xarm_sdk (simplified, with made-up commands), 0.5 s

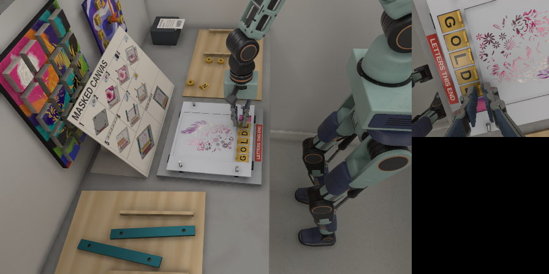R 442 96 66, 0 1 -100, 100 -2 0, 14. Base. Camera 435 742 799, 12 -61 -78, -99 -11 -6
arm.set_servo_cartesian([442.4, 95.8, 65.6, -179.7, -0.5, 88.9])
arm.set_gripper_position(86)
base.move(0.0, 0.0, 0.0)

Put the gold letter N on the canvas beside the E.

arm.set_servo_cartesian([479.8, 47.3, 95.1, -179.6, -0.1, 100.9])
base.move(-0.1, 0.2, 0.0)
